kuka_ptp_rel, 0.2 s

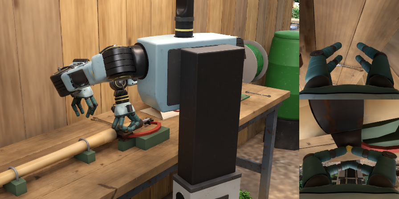R joints 71 -1 -97 80 -89 86 -18, 319 77 75, -33 -5 -94, 16 -99 0, 8, tips 19 -12 106, 19 12 106, -19 5 106, -19 -4 106. L joints 65 27 -67 67 66 -90 -109, 571 177 109, 0 -2 -100, 81 59 -2, 34, tips 19 25 131, 19 -25 131, -19 -25 131, -19 25 131. Torso joints 789. Base. Camera -994 736 681, 83 -48 -30, -50 -87 0

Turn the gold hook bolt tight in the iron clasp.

R: PTP_REL {A1 0.10, A2 0.13, A3 0.03, A4 0.24, A5 -0.03, A6 -0.09, A7 0.54}
R: GRIP(0.0)
L: GRIP(34.2)
